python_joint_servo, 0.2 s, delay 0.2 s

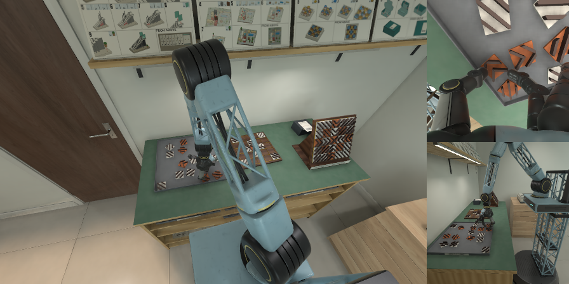R joints -20 41 -10 126 28 15 20, 553 102 47, 0 1 -100, 82 -57 -1, 41, tips 0 -33 176, 30 125 157, 0 31 178, -30 125 157. Torso joints 649. Base. Head -14 47. Camera 17 184 920, 66 -17 -73, -24 -97 0
arm.servo_j([-0.355, 0.712, -0.178, 2.205, 0.486, 0.265, 0.354])
arm.gripper.move(0.041)
arm.move_thumb(0.000, -0.033, 0.176)
arm.move_index(0.030, 0.125, 0.157)
arm.move_middle(0.000, 0.031, 0.178)
arm.move_ring(-0.030, 0.125, 0.157)
torso.move(0.649)
base.move(0.000, 0.000, 0.000)
head.move(-0.247, 0.821)

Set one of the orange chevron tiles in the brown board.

arm.servo_j([-0.349, 0.721, -0.169, 2.206, 0.490, 0.245, 0.351])
